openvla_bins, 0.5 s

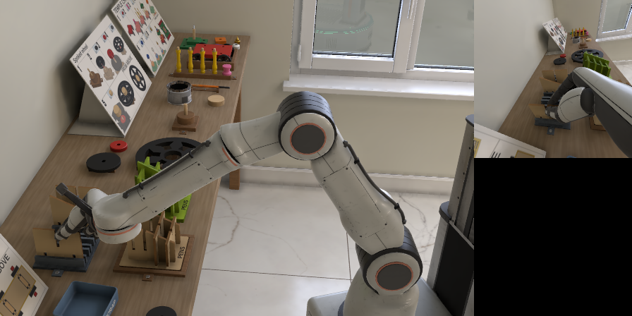R -401 169 1483, -70 52 49, 21 -51 84, 0, tips 22 54 177, 23 79 179, 9 61 105, -14 57 94, -30 55 84. Base. Camera 1023, 1 -86 -52

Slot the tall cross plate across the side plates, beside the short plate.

128 124 126 128 128 128 1 131 151 117 132 105 116 128 128 121 128 128 122 128 129 123 128 128 128
